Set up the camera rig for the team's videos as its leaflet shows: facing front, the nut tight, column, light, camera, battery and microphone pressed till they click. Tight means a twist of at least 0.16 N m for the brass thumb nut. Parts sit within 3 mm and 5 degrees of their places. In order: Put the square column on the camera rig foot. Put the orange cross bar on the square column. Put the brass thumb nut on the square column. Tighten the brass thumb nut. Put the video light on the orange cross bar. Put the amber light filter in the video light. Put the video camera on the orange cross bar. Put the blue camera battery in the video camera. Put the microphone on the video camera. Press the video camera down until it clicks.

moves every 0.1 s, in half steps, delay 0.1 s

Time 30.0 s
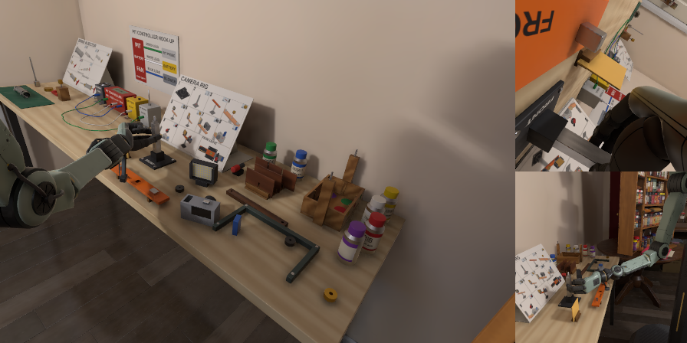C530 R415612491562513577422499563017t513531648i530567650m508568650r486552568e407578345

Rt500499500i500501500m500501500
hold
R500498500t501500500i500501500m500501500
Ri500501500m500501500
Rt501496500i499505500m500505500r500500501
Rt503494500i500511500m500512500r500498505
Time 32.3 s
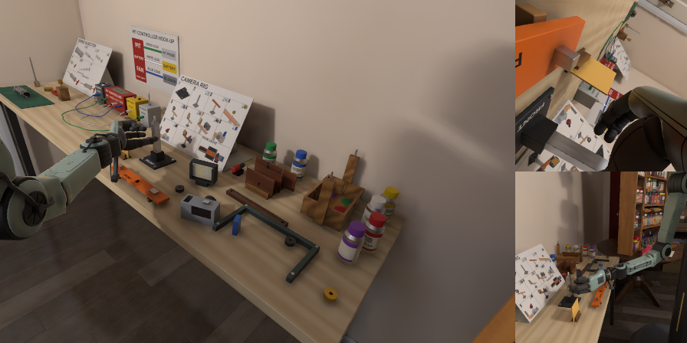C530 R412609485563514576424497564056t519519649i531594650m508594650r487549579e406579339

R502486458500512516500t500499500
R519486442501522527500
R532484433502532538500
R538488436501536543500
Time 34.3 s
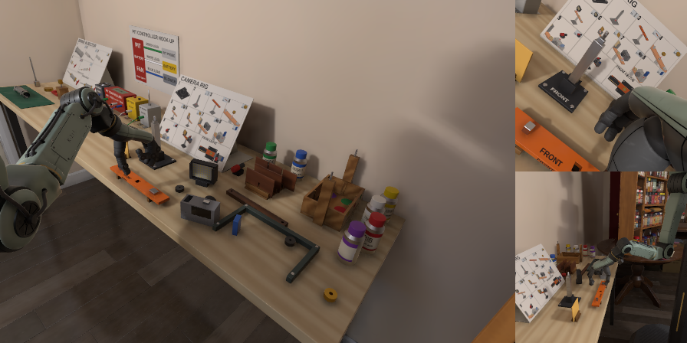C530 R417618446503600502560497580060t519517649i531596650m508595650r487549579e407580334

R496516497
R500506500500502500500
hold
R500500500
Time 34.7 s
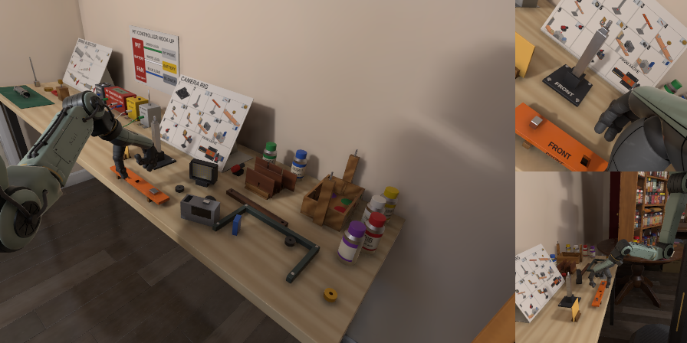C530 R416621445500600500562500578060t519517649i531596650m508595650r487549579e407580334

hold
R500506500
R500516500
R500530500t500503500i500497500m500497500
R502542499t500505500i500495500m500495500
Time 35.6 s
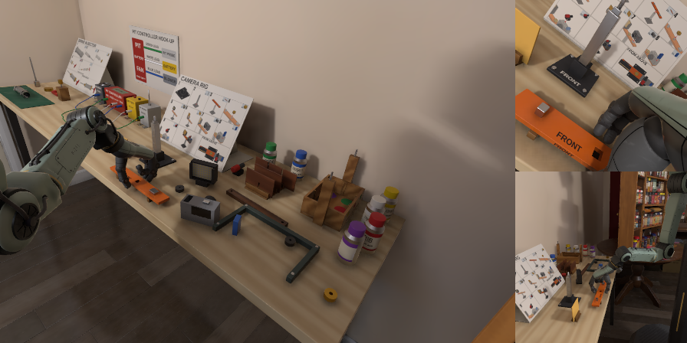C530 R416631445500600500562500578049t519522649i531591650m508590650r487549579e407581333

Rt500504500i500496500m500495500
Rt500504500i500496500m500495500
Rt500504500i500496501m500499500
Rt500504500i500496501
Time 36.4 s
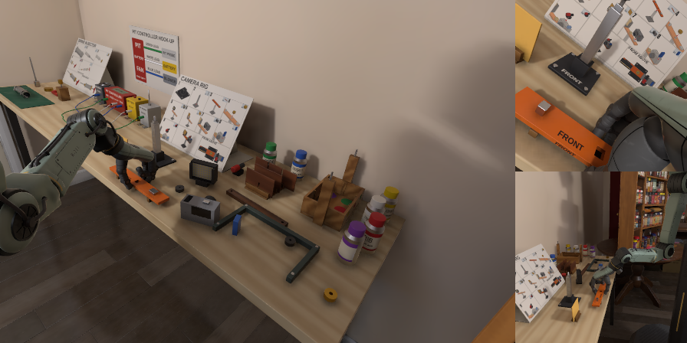C530 R416632445500600500562499578037t519527649i531583650m508583650r487549579e407581333

R500486500r500500496
R500472504i499493499m499492498r500500497
R501452511r500500497
R501436518i499492498r500500497
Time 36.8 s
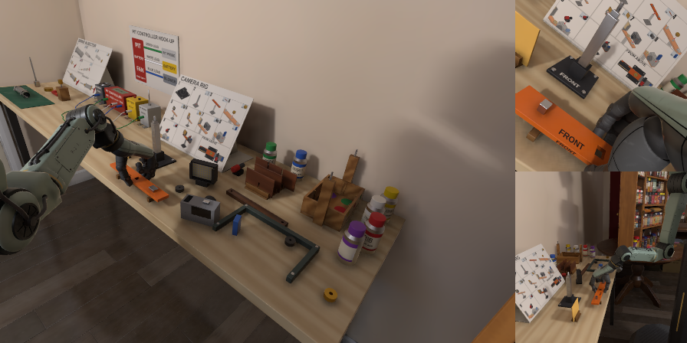C530 R416628446500600500562499578035t520529648i530583650m508583650r487549574e407581333

R501428527r500501497
R500428534
R500430537m500492497r500501497
R500432538
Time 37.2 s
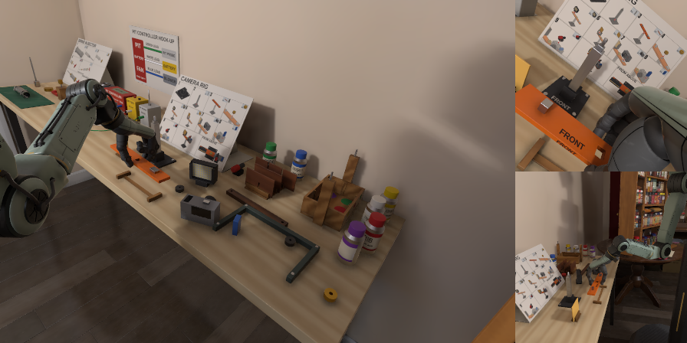C530 R416615451500600501562499578035t520529648i530583650m508582650r487549571e406579341

R502436545r500501497
R503438551
R503442555
R502446558
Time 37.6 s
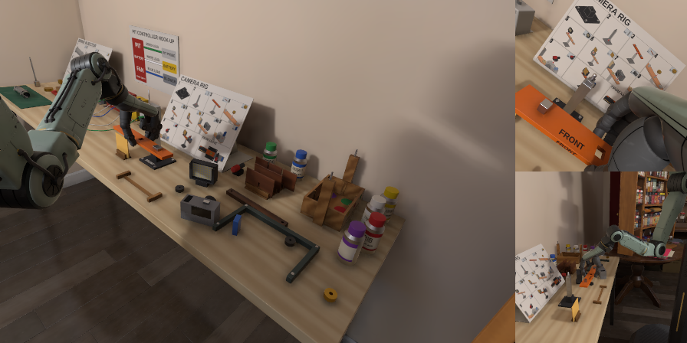C530 R416600462500600500562500578035t520528648i530582650m508582650r486551568e406575354

R500448559
R500446559
R503446560
R503454560
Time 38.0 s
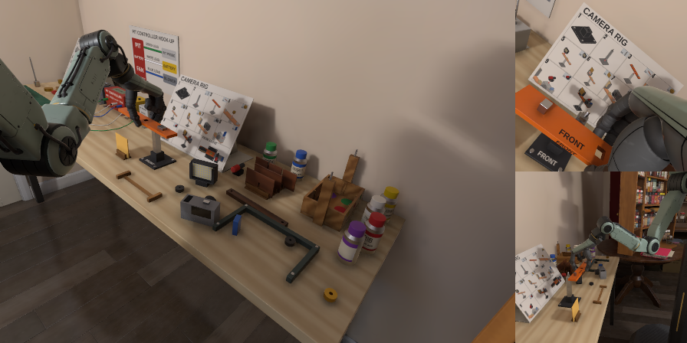C530 R417590474500600500562500578035t520528648i530582650m508582650r487551568e405568369

R503470560
R503488555
R503508546
R503520535
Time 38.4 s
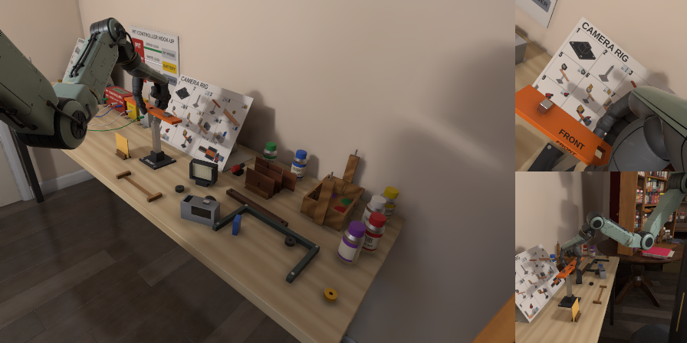C530 R417584488500600500562500578035t520528648i530582650m508582650r487551568e405559381

R503520519
R501512506
R500506500
hold
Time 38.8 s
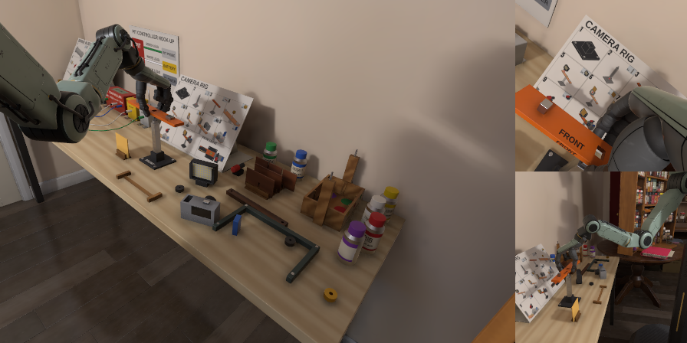C530 R418588492500600500562500578035t520528648i530582650m508582650r487551568e405557384

hold
hold
R500500500
R499502498502498495500
R499506498502496492500
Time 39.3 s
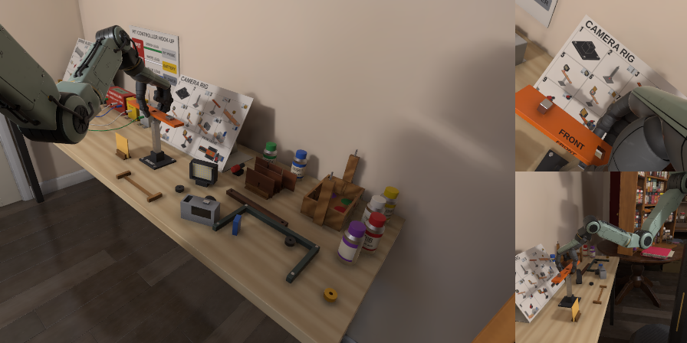C530 R418588492500600500562500578035t520528648i530582650m508582650r487551568e405557383

R499508498
R499510498
R499508498
R499508498
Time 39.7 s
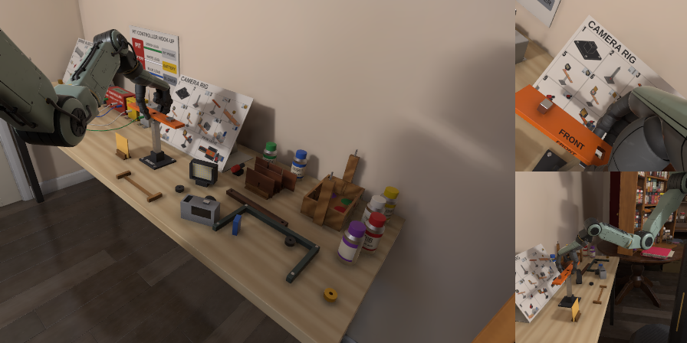C530 R418590492504600501561497580035t520528648i530582650m508582650r487551568e405558382

R500508500t500516497r500501500
R500508500
R499508498
R499508498
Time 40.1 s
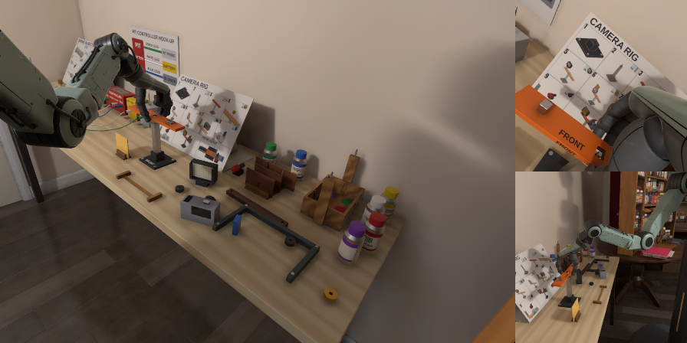C530 R418592492504600501561497580035t519528649i530582650m508582650r486551568e405559382

R500508500
R500508500
R500508500
R500510500
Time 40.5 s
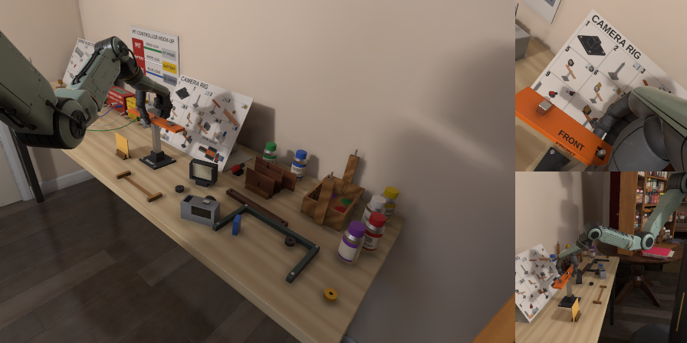C530 R418594492504600501561497580035t519528649i530582650m508582650r486552568e405559381

R500508500
R500506500
hold
hold
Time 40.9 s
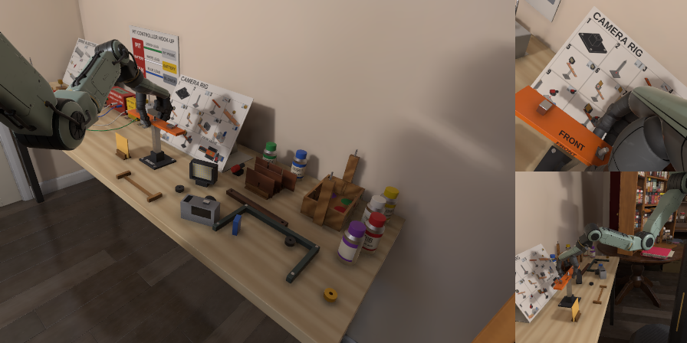C530 R418596492504600501561497579035t519528649i530582650m508582650r486552568e405559381

R500498500
R500498500
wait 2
R500498500
hold
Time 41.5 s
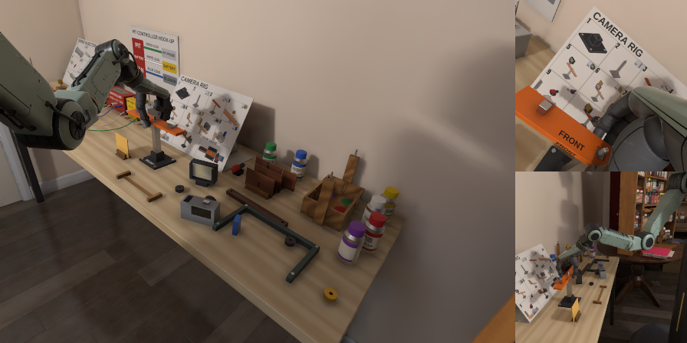C530 R418596492504600501561497579035t519528649i530582650m508582650r486552568e405560381

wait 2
R500500500t501513497i500495499m500494498
Rt500505499i500498499m500498499
Rt500499500i500501500m500501500
hold
Rt500499500i500501500m500501500
Ri500501500m500501500
Rt500498500i500503500m500503500
Rt500494500i500506500m500506500r500499503
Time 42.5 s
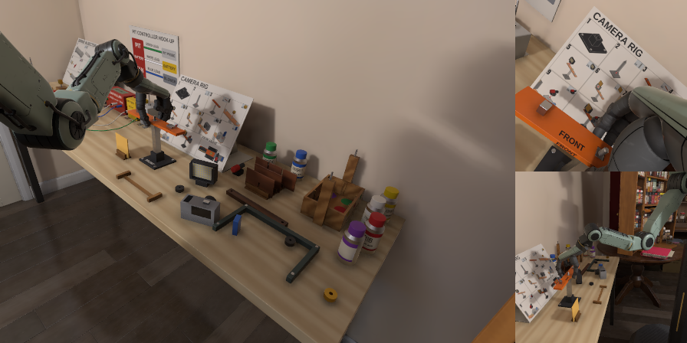C530 R418596492504600501561497580039t519526649i531584650m508584650r486552568e405559381

Rt501491500i500509500m500509500r500499506
Rt501492500i500509500m500509500r500499506
Rt501496500r500499506
Rr500499505
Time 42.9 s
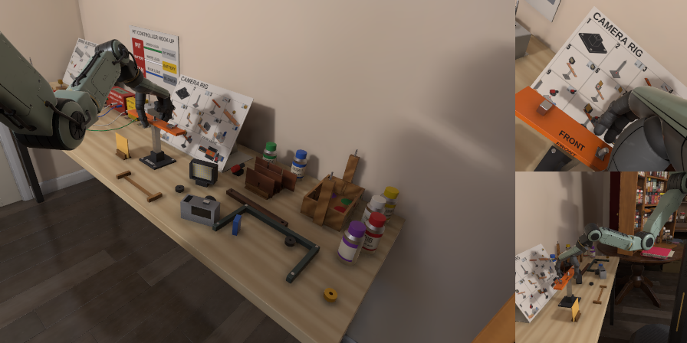C530 R418596492504600501561497580056t519518649i531593650m508593650r487550573e405560381

Rr500498505
Rr500499503
hold
hold
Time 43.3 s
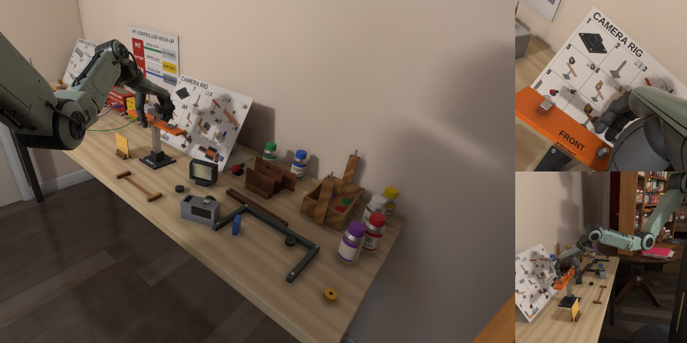C530 R418596492504600501561497580060t520516649i531596650m508596650r487548579e405560381

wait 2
R500496500
R500482500
R503468496t500502500i500499500m500498500
R519460489498502501500t500505500i500495500m500495500
R541462482496502502500t500505500m500495500
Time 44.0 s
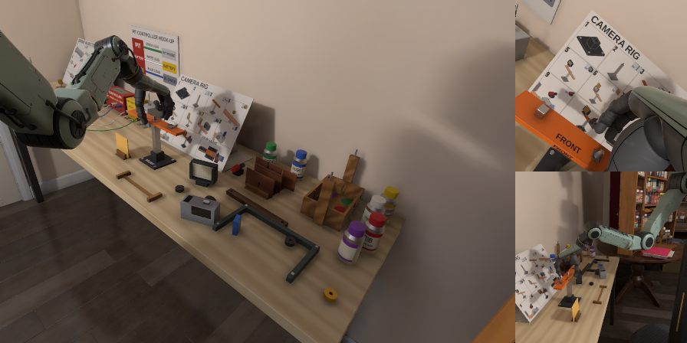C530 R418593492504600502561496579060t520517649i531595650m508596650r487548579e405559381

R567472473495502503500t500505500i500496500m500495500
R590484460491502505500t500501500i500500501m500499500
R605490450489502506500t500506499i500498500m500497499r500500499
R606494444491502505500t500502500i500498500m500499500r500500501
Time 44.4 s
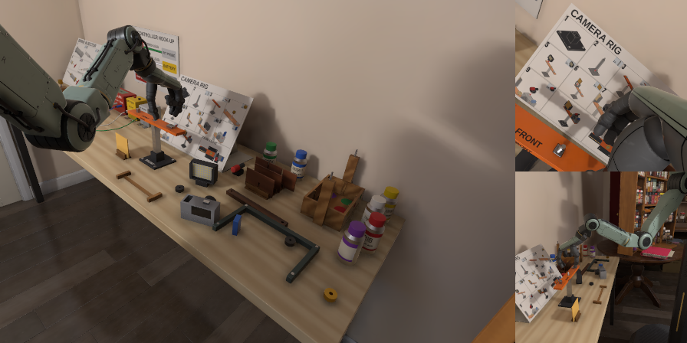C530 R429587487502600499562500579049t520522649i531591650m508590650r487548579e411560380

R602496437491502505500t500504500i500497500m500497500r500499500
R601494434491500505500t500499500i500499500m500500501r500500501
R598494428493500504500m500501500
R595496423494500506500m500501500
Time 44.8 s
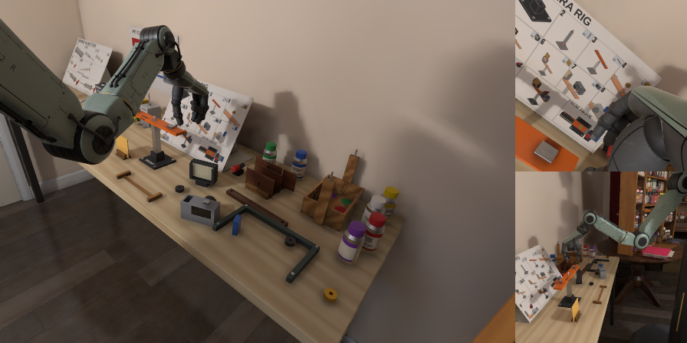C530 R454585472498600492562508578043t520525649i530588650m508588650r487548580e422562375

R590494419494500506500
R587494414494498506500
R581494410496496505500
R577494408495496503500
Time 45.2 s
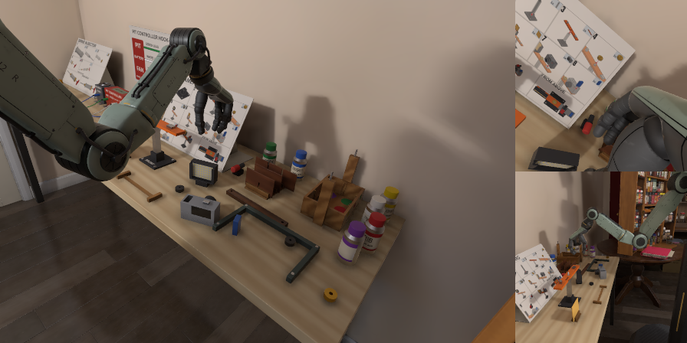C530 R474584454493599488561514578045t520524648i531588650m508589650r487548580e432566367

R570494403495496503500
R568494399497496504500
R562494396499494503500
R556494394498494501500
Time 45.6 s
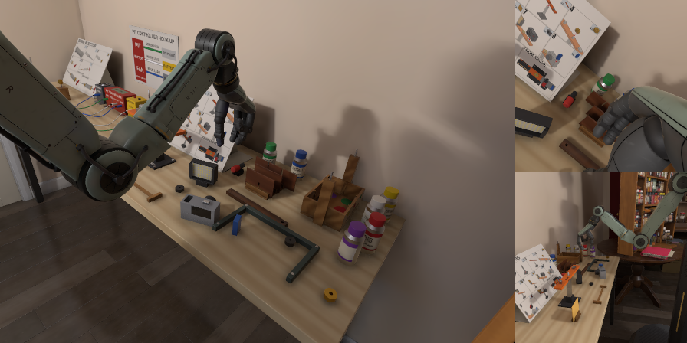C530 R490582433491599486558517580045t520524648i531588650m508589650r487548580e438569357

R554500398498494501500
R557508405498492501500
R570522419498492501500
R582534433500494500500
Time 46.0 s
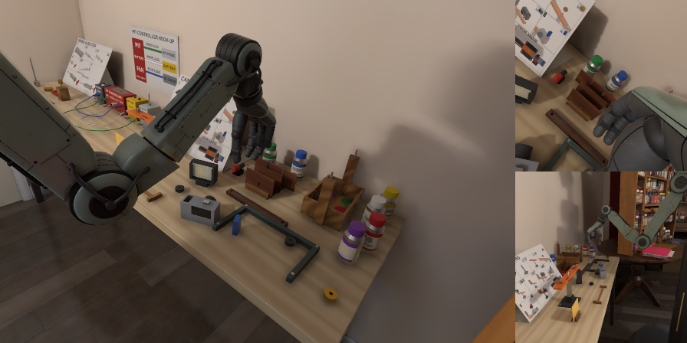C530 R503583410491599486553517583045t520524648i531588650m508589650r487548580e443571346

R587546439502494499500
R591550441504496498500
R589552438505498497500
R583552432507498496500
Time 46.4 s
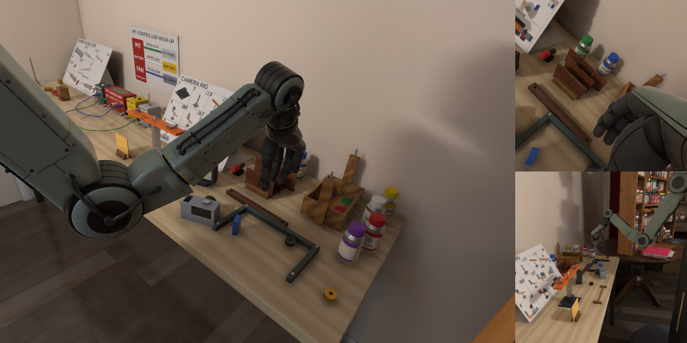C530 R522592396492599487549516586045t520524648i531588650m508589650r487548580e449571339

R581552426507500496500
R578552421508502493500
R571552418508504493500
R565552414508504493500
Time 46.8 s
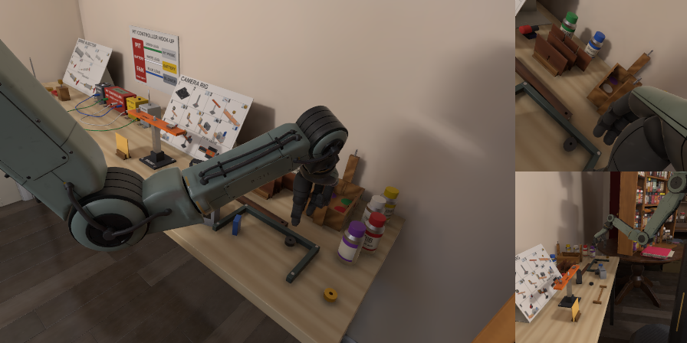C530 R540603380494599492549510587045t520524648i531588650m508589650r487548580e455569332

R559552411507506492500
R554552411507506492500
R541550425505506493500
R528548443504506495500
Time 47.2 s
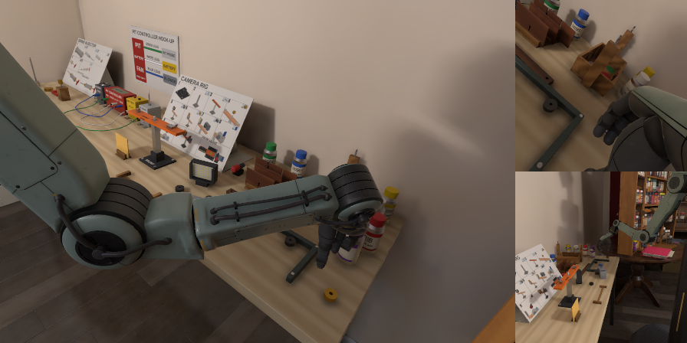C530 R552613364497600497552504585045t520524648i531588650m508589650r487548580e459568323

R515538469
R505524488
R501512497
hold
